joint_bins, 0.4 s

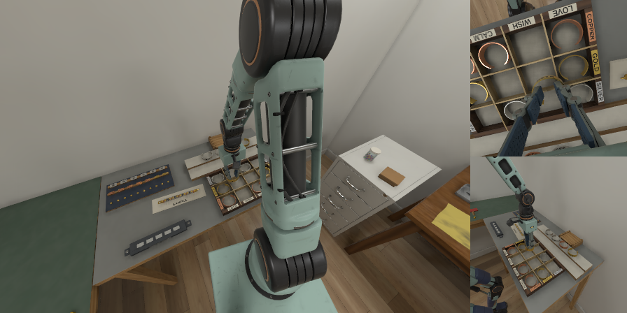R joints 2 24 5 127 -4 30 -5, 408 13 70, -1 0 -100, -19 98 0, 34. Torso joints 399. Camera -5 114 683, 64 -17 -75, -26 -96 0

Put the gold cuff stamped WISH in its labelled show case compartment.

137 128 127 139 129 117 119 61 128
